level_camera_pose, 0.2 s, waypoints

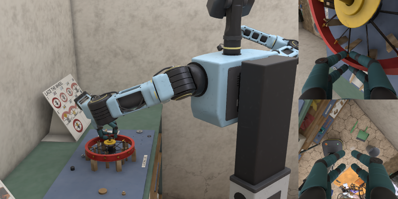R 402 350 1558, 0 100 0, 80 0 59, 13, tips 19 -14 131, 19 15 131, -19 15 131, -19 -14 131. L -184 596 1360, 49 84 22, -85 52 -10, 3, tips 18 9 129, 19 -10 130, -19 -8 129, -19 8 129. Base. Camera 683, -1 30 95, 100 2 0
R600588639500600500580500559013t500500500i500500500m500500500r500500500 L454649590549584522415552490003t500500500i500500500m500500500r500500500 B500500500

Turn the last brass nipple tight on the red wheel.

Rt500501500m500499500 L454648589533592521406534497005i500499500m500499500r500501500
